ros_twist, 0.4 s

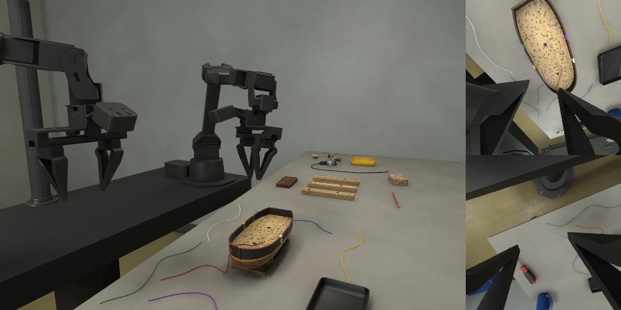R 312 -173 203, 1 -2 -100, 0 100 -2, 66. L 450 140 181, 0 -19 -98, 84 -54 11, 40. Camera 798 -468 355, -54 82 -19, 83 55 -1

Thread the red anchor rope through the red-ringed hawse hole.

right_twist: {linear: {x: 0.000, y: 0.000, z: 0.000}, angular: {x: 0.00, y: 0.00, z: 0.00}}
right_gripper: {position: 0.066}
left_twist: {linear: {x: -0.003, y: 0.004, z: 0.010}, angular: {x: 0.02, y: -0.01, z: 0.01}}
left_gripper: {position: 0.040}
